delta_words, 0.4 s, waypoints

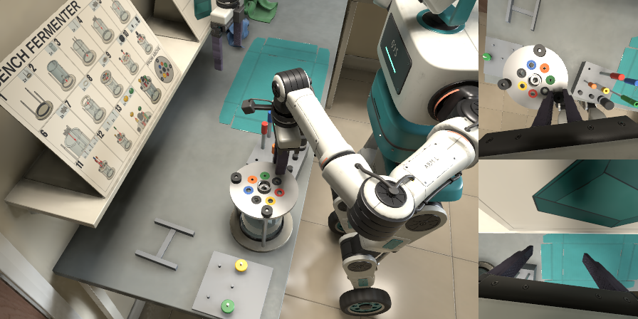R -31 742 1032, 0 100 0, 41 0 91, 128. L 104 775 616, -1 100 1, -8 -1 100, 24. Base. Camera 973, 0 77 63, 100 0 0

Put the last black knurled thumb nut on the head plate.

R up 1 near 1 tipaway 0 L right 3 down 1 near 6 tipnear 1 cw 47 close 12 B500500500
